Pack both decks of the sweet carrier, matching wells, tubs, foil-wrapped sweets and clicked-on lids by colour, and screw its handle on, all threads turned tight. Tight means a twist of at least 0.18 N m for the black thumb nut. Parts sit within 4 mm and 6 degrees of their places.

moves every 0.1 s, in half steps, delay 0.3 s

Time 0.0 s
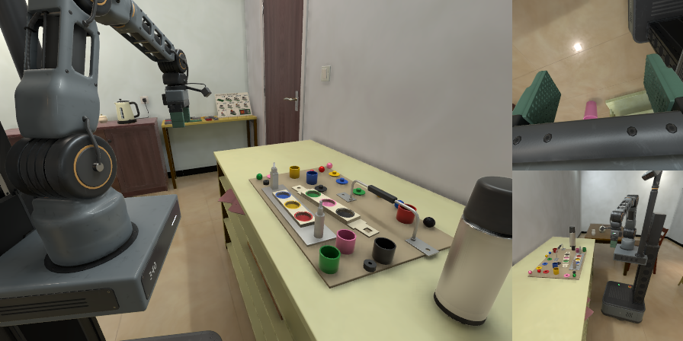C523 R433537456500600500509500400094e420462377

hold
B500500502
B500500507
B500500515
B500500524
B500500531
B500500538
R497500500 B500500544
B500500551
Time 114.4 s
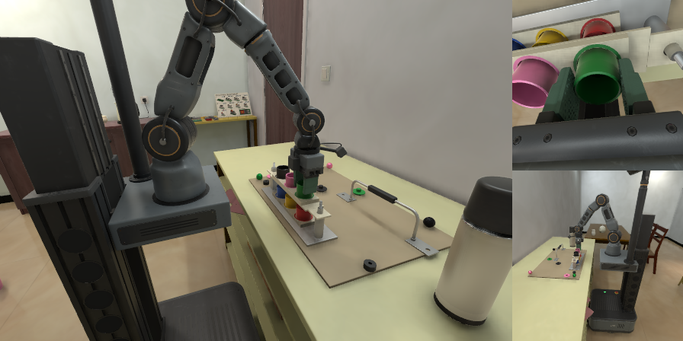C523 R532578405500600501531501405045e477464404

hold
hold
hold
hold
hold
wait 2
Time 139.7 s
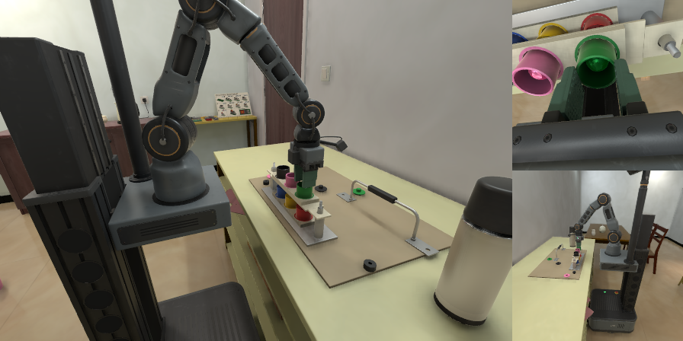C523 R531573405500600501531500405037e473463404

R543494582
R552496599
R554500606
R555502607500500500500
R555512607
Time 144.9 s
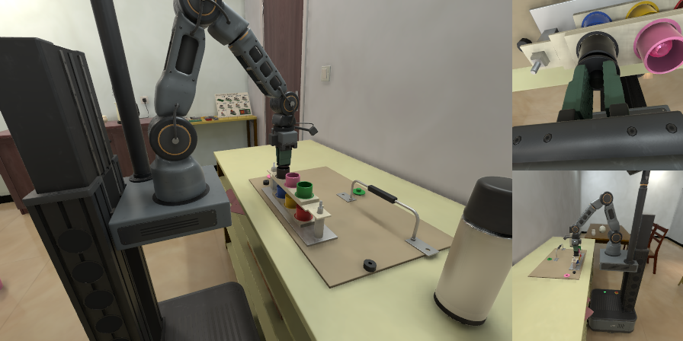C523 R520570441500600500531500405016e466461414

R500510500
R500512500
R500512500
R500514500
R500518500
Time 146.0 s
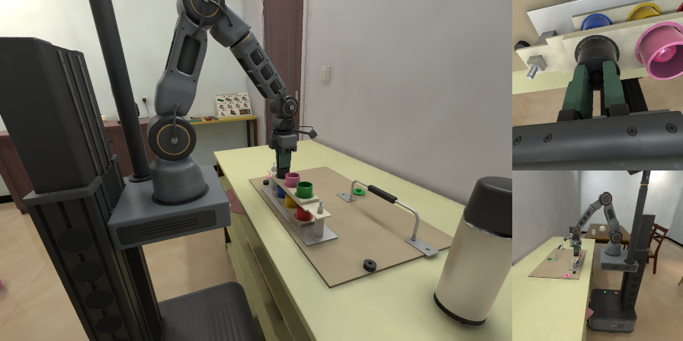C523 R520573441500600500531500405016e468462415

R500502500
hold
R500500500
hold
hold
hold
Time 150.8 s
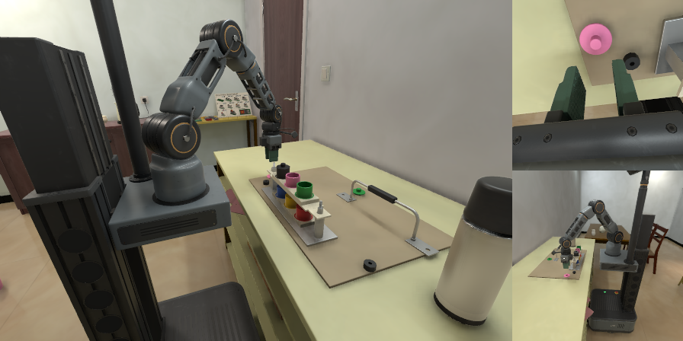C523 R513587491500600500531500405033e476477445

R501500499
hold
hold
hold
R500514500
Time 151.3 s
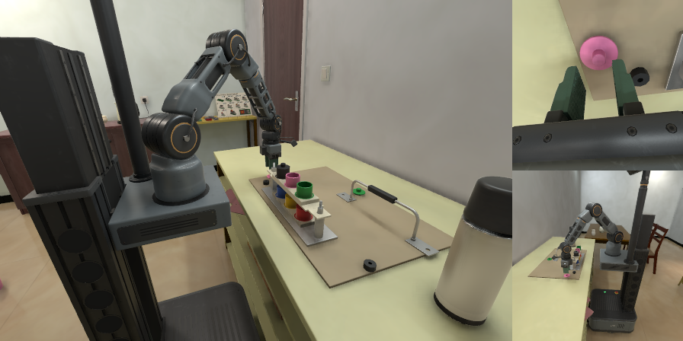C523 R513594492500600500531500405033e478481448

R500528500
R500536500
R501532499
R501524499
R500516500500498500477
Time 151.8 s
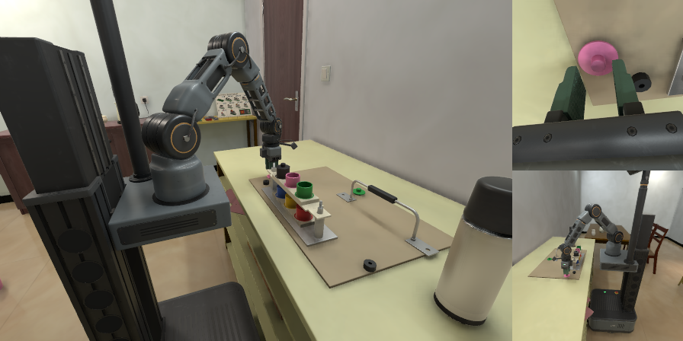C523 R513598492500600500531500405033e479483449

R500510500
R500504500500500500500
hold
R500500500
hold
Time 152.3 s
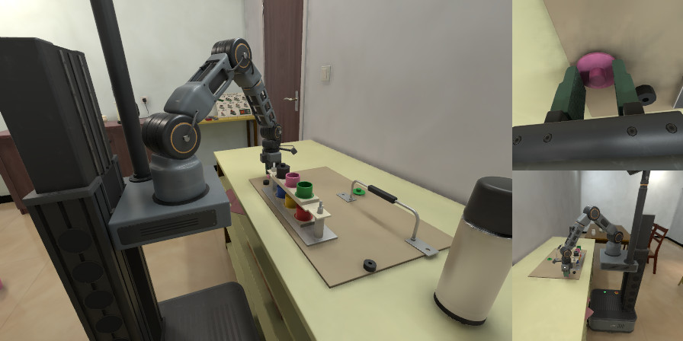C523 R513603492500600500532500405029e481486451

hold
R500500500500500500493
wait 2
R500480500
R501454499
R503420494
R502398486
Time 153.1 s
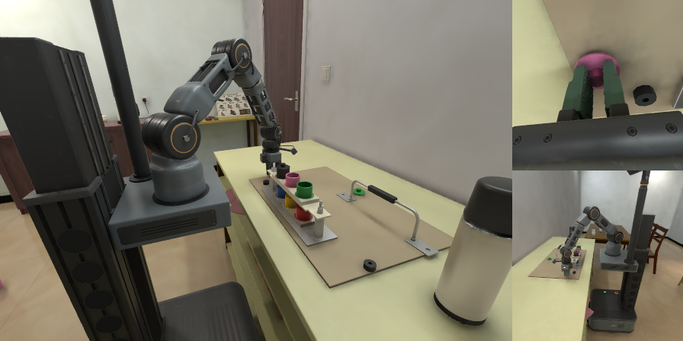C523 R513603492500600500531500405016e481486451

R506384470
R510386452
R513400427
R517420406
R521444390
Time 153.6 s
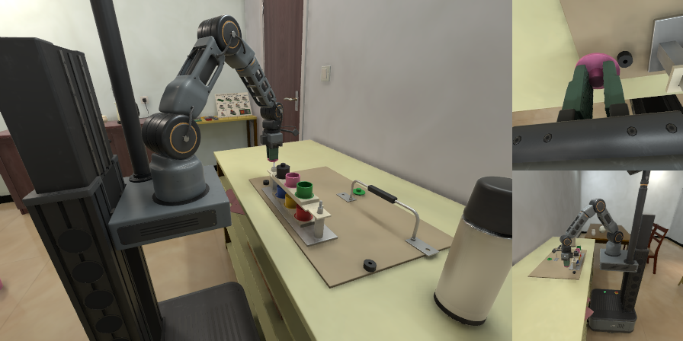C523 R514579487500600501531501405016e474474441

R522466381
R523484376
R525496372
R525504372
R523508373
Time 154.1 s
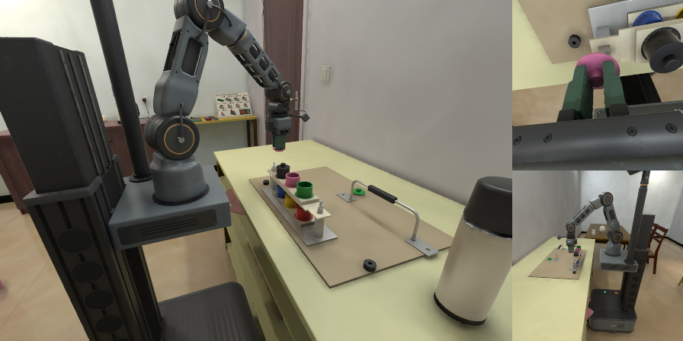C523 R519563461500600501531501405016e466462422

R521516382
R520524398
R512532435
R506536470
R501526490
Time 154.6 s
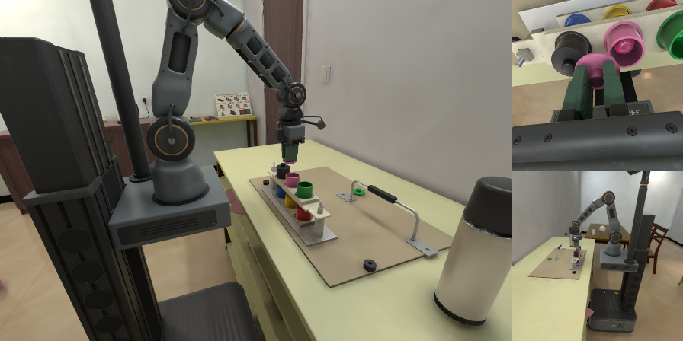C523 R524565429500600501531501405016e463459410

hold
hold
hold
R501504501
R499510501
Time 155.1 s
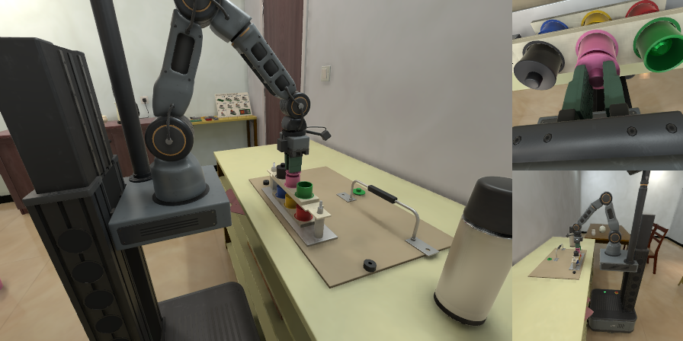C523 R525570423500600500531500405016e467461409

R499512501
R500512500
R500518500
R500524500
R499528499
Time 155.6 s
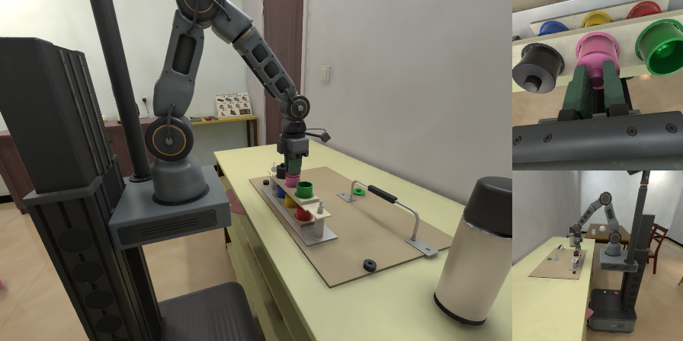C523 R525572423500600500531500405016e468461409

R499534499
R500534500
R500532500
R499516499
R499502499500502503511
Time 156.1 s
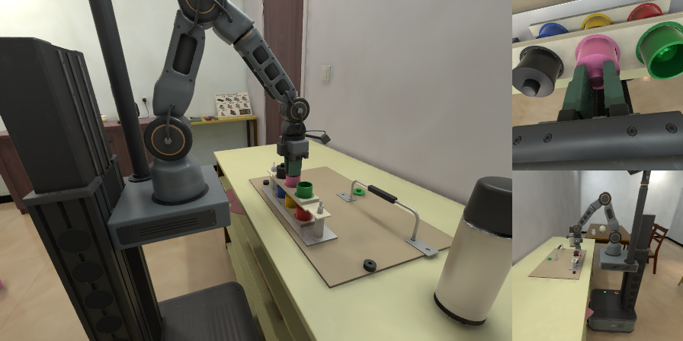C523 R525573423501600501531500405016e470461409

R499500499
hold
R500500500
hold
R500498500
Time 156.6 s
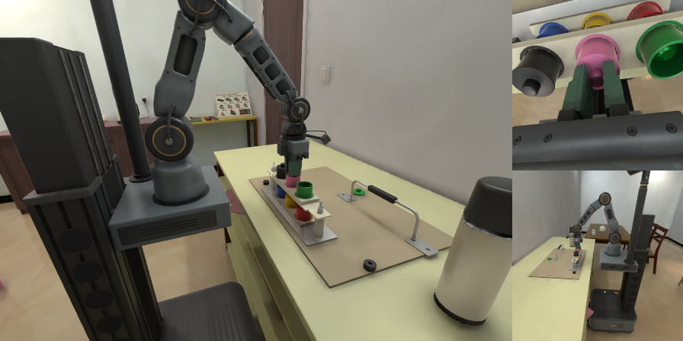C523 R525573423500600501530501405019e469462409

hold
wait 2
R500488500
R501478501500500500507
R511478505
R524484509
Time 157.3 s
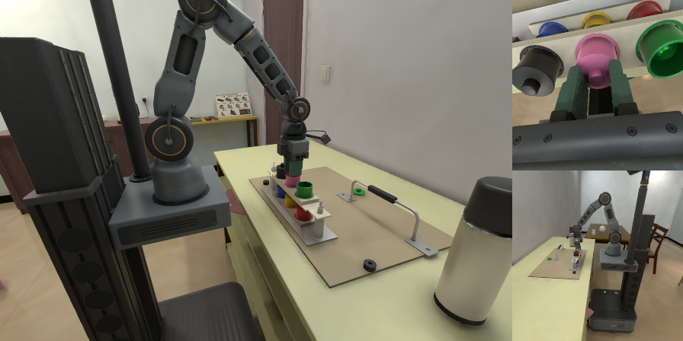C523 R525573423500600500530501405027e469461409

R546488518
R569492526
R590496536
R603498539
R609498542
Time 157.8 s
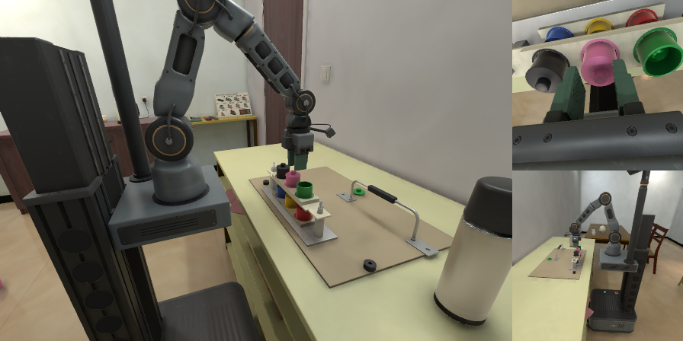C523 R530568425500600500531501405034e470462410

R610500544
R610506544500500497500
R609512542
R607524541
R603538539
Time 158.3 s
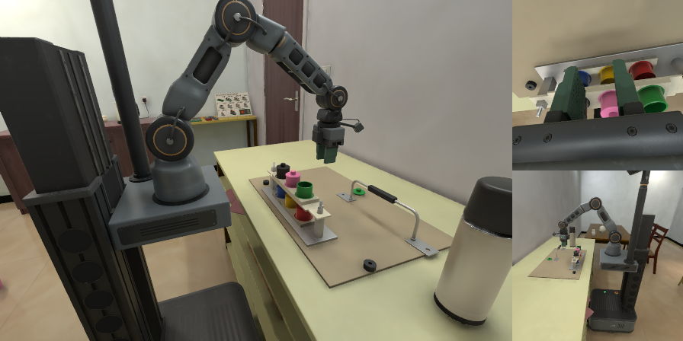C523 R557567435499600500531501405034e488472416

R590560536
R576578530
R553586520
R531586510
R513568504
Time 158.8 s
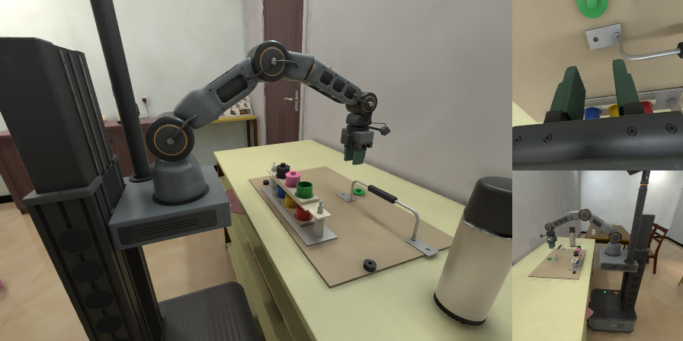C523 R584575446500600500531500405034e508496423

R504546501
R500522500
hold
hold
hold
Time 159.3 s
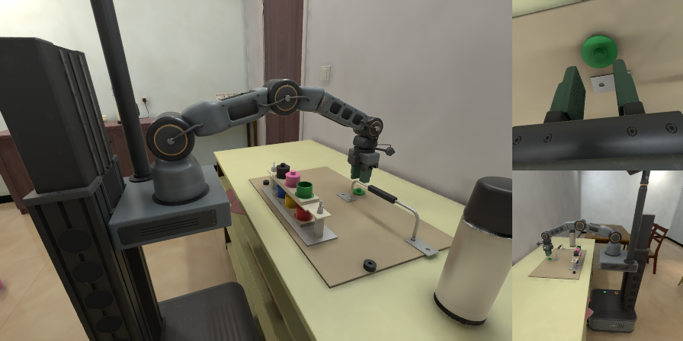C523 R592593449500600500531500405034e515516425

R501514499
R501528499
R501536499
R501530499500498500500
R500524500
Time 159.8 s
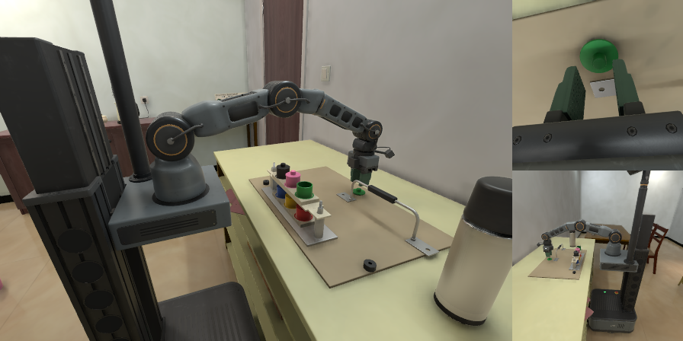C523 R592596448500600500531500405034e516516425

R500516500
R500508500
hold
hold
R500500500500500500476
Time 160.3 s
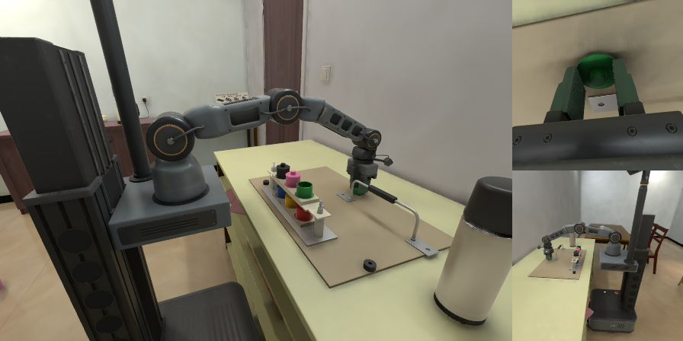C523 R592603448500600500531500405034e517522425

hold
R500502500
hold
hold
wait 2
R500500500500500500493
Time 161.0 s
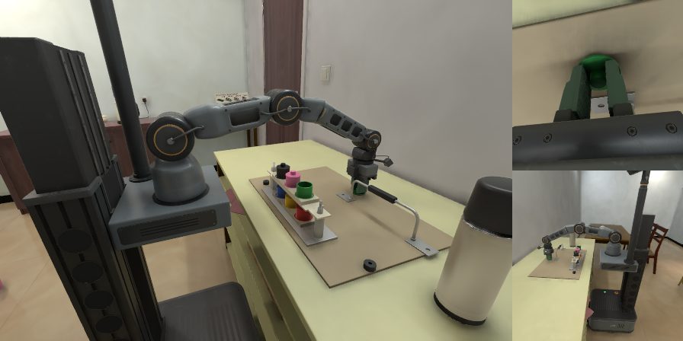C523 R592603448500600500531500405017e517522425

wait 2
R500482500
R500460500
R497428497
R490408493
R478392485
R467392477
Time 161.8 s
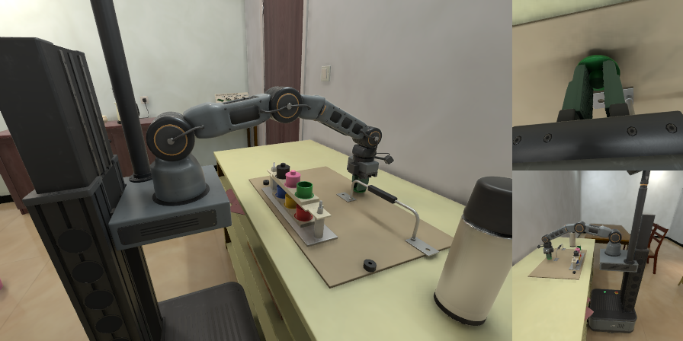C523 R592599448500600500531500405016e516519425

R451400465
R436416454
R421436444
R413454437
R406472433
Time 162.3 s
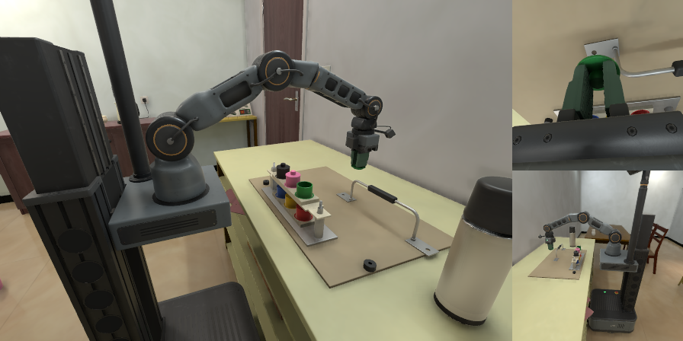C523 R585574443501600500532500405016e508496421

R403486431
R403496431
R405502429
R403506431
R405510432
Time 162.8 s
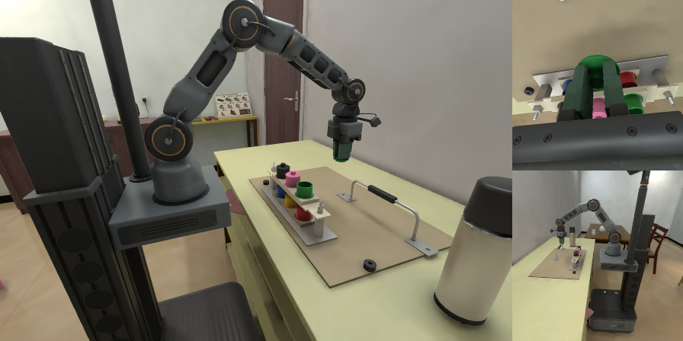C523 R562562427501600501531500405016e489472412

R413516437
R426522447
R455530466
R481532485
R497522497
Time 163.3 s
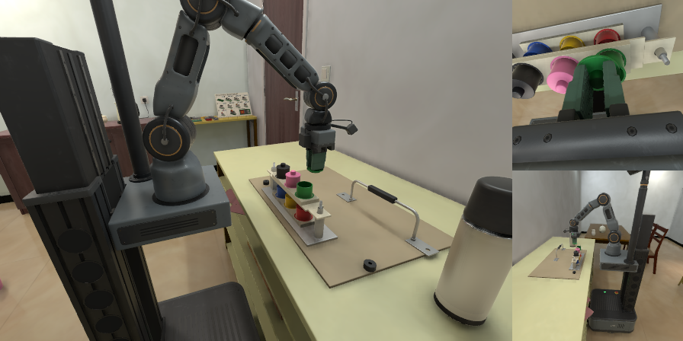C523 R538564410501600501531500405016e472462405

hold
hold
R500500500
hold
R500502500500502500500
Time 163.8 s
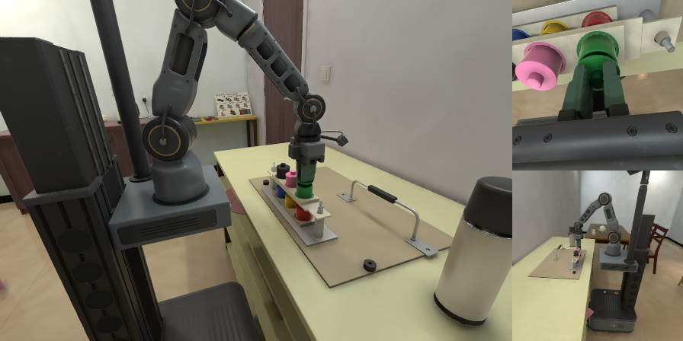C523 R532570405500600500531500405016e471462404

R500508500
R500512500
R499514499
R499516499
R500522500
R499524501
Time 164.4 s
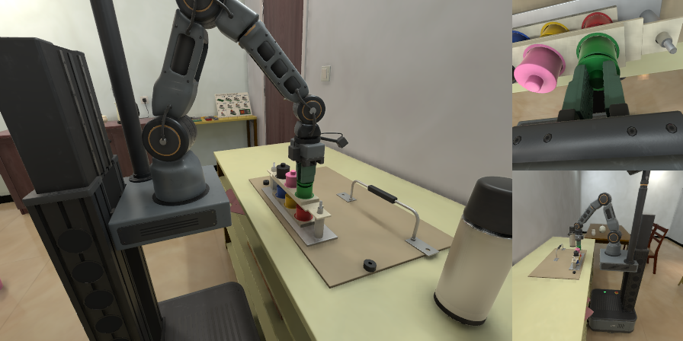C523 R532571405500600500530500405016e472462404

R499532501
R499534501
R500534500
R500524500
R500508500
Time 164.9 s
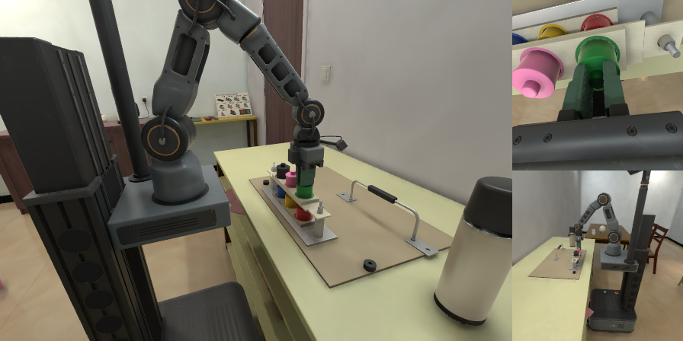C523 R532573405501600500530500405016e473463404

R499500501500500500511
R499498501500500500500
hold
hold
hold
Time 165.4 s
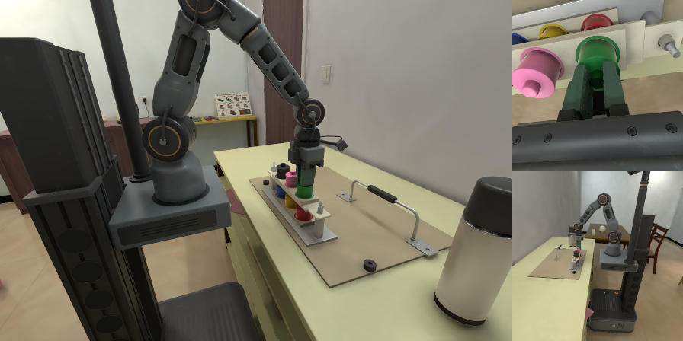C523 R531573405500600500530500405016e473463404

hold
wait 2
R500486500
R503472500500504500513
R517462500500512500500
R535464500500524500500
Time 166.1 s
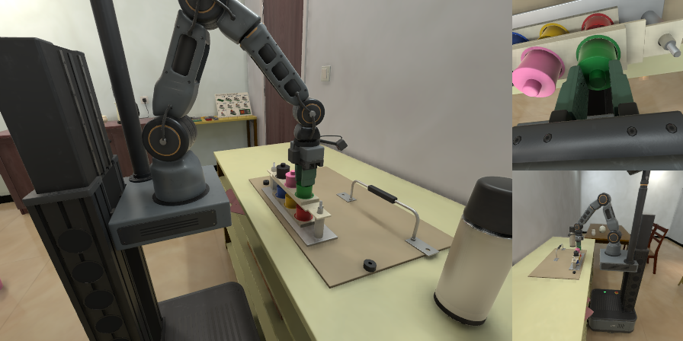C523 R531573406500600500530500405027e473462404

R562470501500546500500
R585478503500564500500
R592486504500572500500
R589492505500574500500
R585496503500576500500
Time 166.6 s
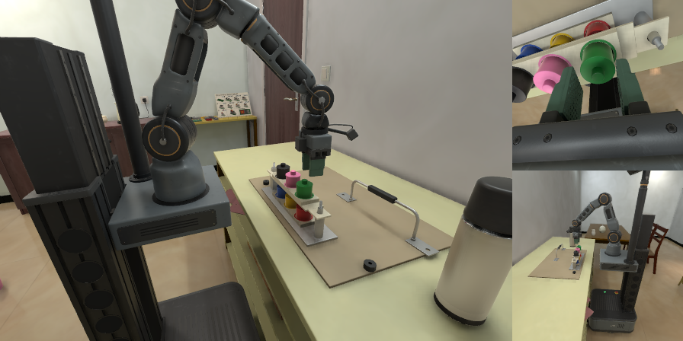C523 R539564406500600500512500401040e472462404

R585502503500578500500
R585506503500578500500
R588508503500578497500
R593520503500576497500
R596534503500570500500
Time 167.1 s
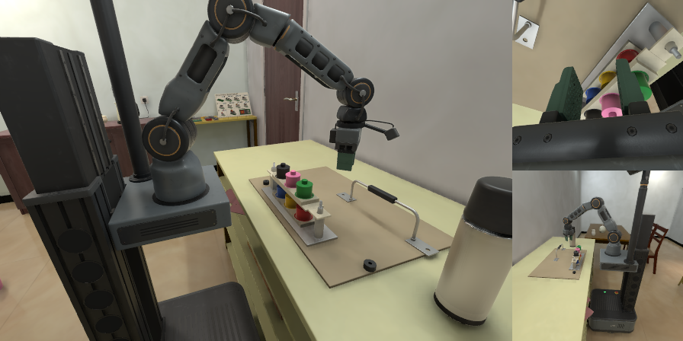C523 R562562407499600500447500415040e489471404

R582554503500550500500
R561566502500528497500
R534560502500512497500
R513544501
R501524501
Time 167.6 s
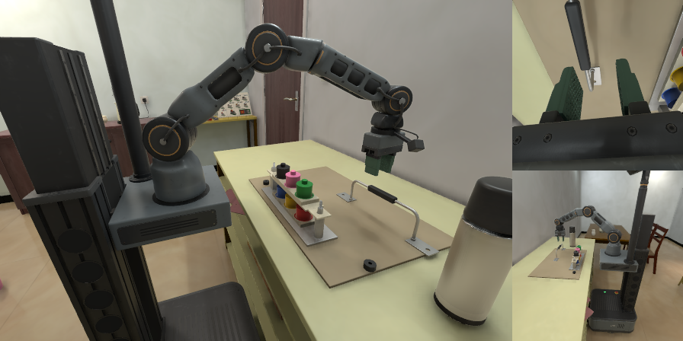C523 R585569407499600500407499462040e507490405

hold
hold
hold
R501514499
R501530499
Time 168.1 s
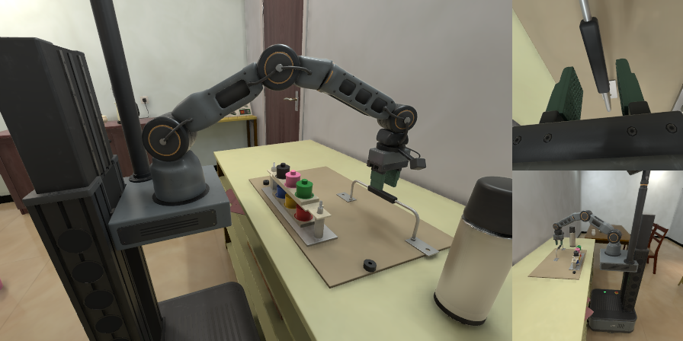C523 R590579408500600500406500467040e512497405

R501538499
R500534500
R500528500
R499520499500500500470
R500510500
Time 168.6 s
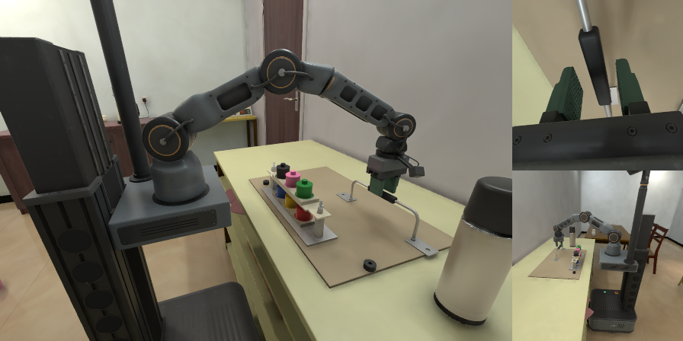C523 R590585407500600500406500467040e513500405

R500504500
R500502500
hold
hold
hold
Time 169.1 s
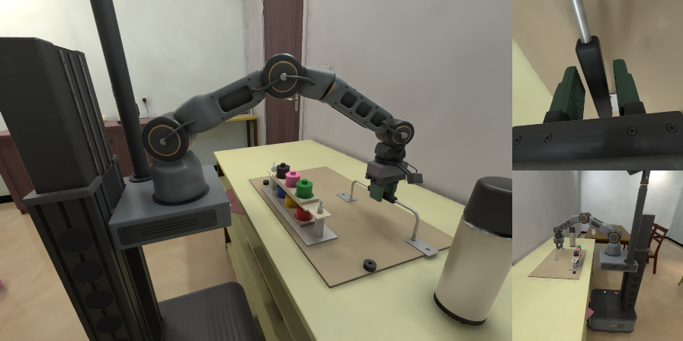C523 R590588407500600500406500467030e514502405

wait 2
R500480500
R500458500
R496422504
R489396509
R474384516
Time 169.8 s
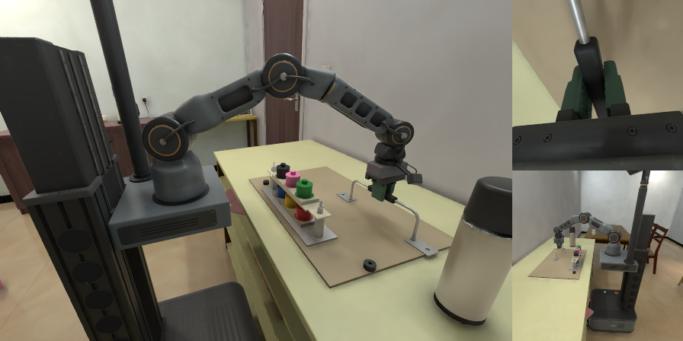C523 R590588407500600500406500467017e514501405

R458390524500502500500
R437404534
R419422542
R402446545
R391466543
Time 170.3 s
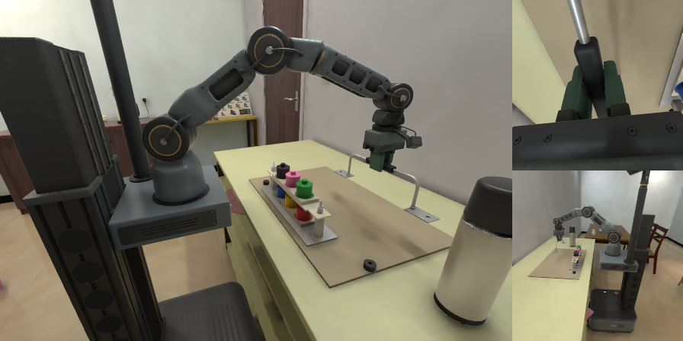C523 R585563411500600500405500467017e504487406

R384482536499502501500
R379492526
R377502516501502501500
R379506506
R388512502
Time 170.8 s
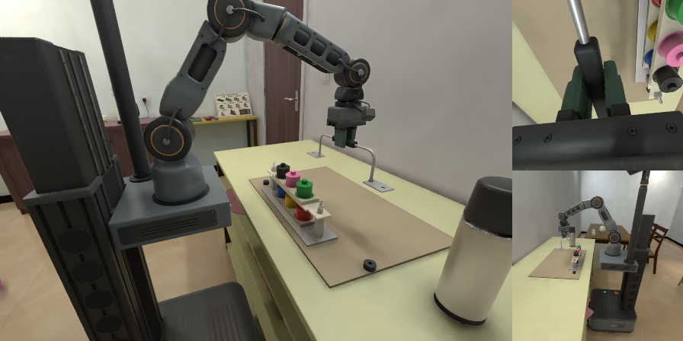C523 R559551421501600500405501468017e482468409

R404518497
R438526496
R470528499
R492520500
hold
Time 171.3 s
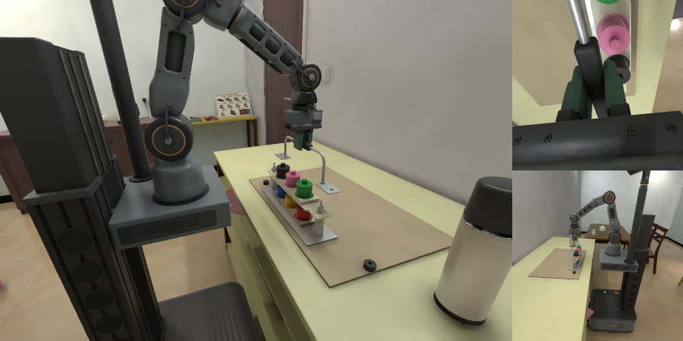C523 R530553423501600500405501469017e460458407

hold
hold
hold
R499500499
R499502499
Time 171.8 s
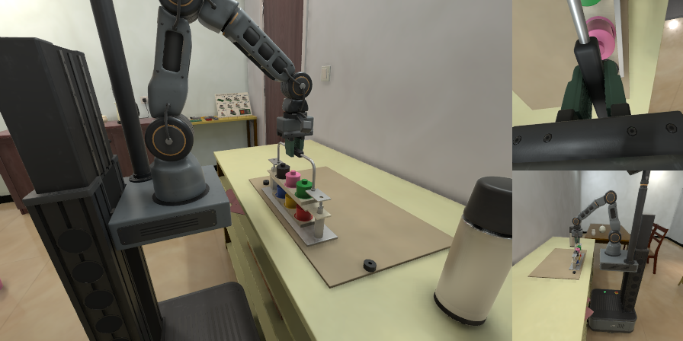C523 R526558423500600500405500469017e459458407

R499506499
R500506500
R500508500
R500508500
R499508499
R500506500
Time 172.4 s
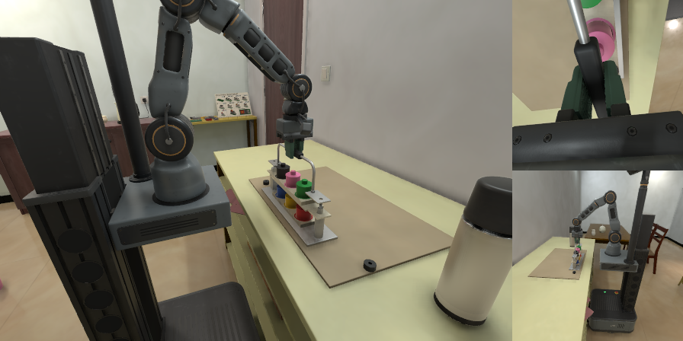C523 R526559423500600500405500469017e460458407

R500506500
R500508500
R500508500
R500508500
R500506500
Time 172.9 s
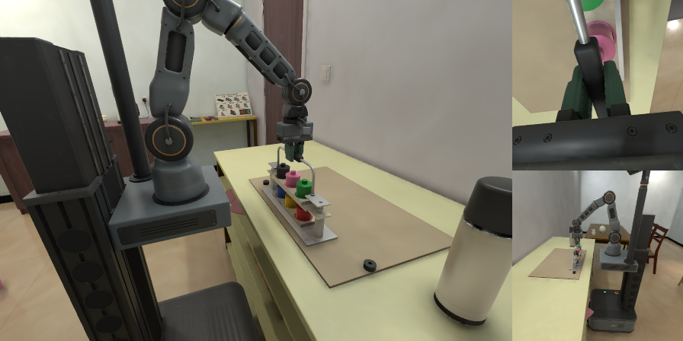C523 R526562423500600500405500469017e462459407

R500508500500500500513
R500506500
hold
hold
hold
